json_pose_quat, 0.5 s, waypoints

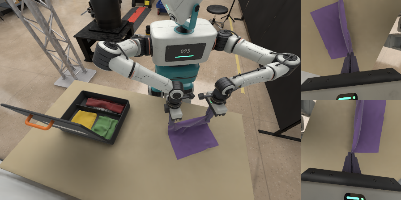R 398 -93 98, 7 0 -100, 100 5 7, 2. L 391 120 92, 6 0 -100, -100 -5 -6, 2. Base. Camera 746 -230 780, -61 4 -79, 10 99 -2
{"right": {"position": [0.398, -0.093, 0.098], "rotation": [0.023, 0.690, 0.723, 0.025], "gripper": 0.002}, "left": {"position": [0.391, 0.120, 0.092], "rotation": [0.020, -0.724, 0.690, -0.019], "gripper": 0.002}, "base": [0.000, 0.000, 0.000]}

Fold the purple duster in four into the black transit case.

{"right": {"position": [0.433, -0.088, 0.102], "rotation": [0.002, 0.663, 0.749, 0.004], "gripper": 0.004}, "left": {"position": [0.413, 0.125, 0.090], "rotation": [-0.014, -0.748, 0.663, 0.013], "gripper": 0.000}}
